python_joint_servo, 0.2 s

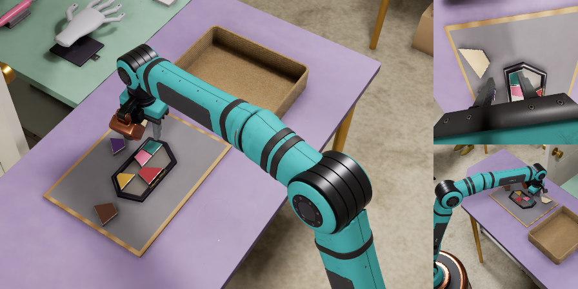R joints -2 23 81 0 76 -109, 876 28 57, 0 0 -100, -93 -36 0, 49. Camera 0 584 1301, 46 -42 -79, -66 -75 1
arm.servo_j([-0.034, 0.394, 1.418, 0.003, 1.327, -1.909])
arm.gripper.move(0.049)

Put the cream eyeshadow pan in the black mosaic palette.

arm.servo_j([-0.013, 0.483, 1.285, 0.002, 1.371, -2.112])
